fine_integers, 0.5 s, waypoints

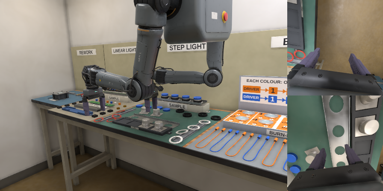R 382 -128 79, -1 1 -100, -5 100 1, 61. L 500 200 132, 0 0 -100, 0 100 0, 94. Base. Camera -465 897 450, 65 -73 -21, -76 -65 -6
38192,-12844,7873,715,-31354,-95,6124,49994,19985,13217,1,31414,-5,9400,0,0,0

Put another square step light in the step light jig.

42916,-23759,7088,-11,-31404,-46,6124,50008,19995,13226,1,31416,3,9400,0,1,0
